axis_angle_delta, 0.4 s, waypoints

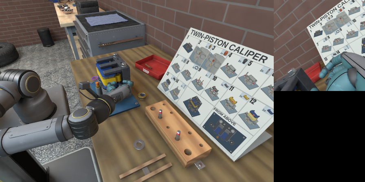R 389 -172 141, 27 95 -14, 96 -27 1, 13, tips 14 22 91, 14 58 91, 5 37 62. Base. Camera 252 -620 457, 33 72 -62, 90 -44 -3

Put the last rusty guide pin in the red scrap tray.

position: -2.3 1.4 -4.5; rotation: 0.98 -0.18 0.00 5.1; gripper: 1.3; thumb: 0.0 0.0 0.0; index: 0.0 0.0 0.0; middle: 0.0 0.0 0.0
base: 0.0 0.0 0.0
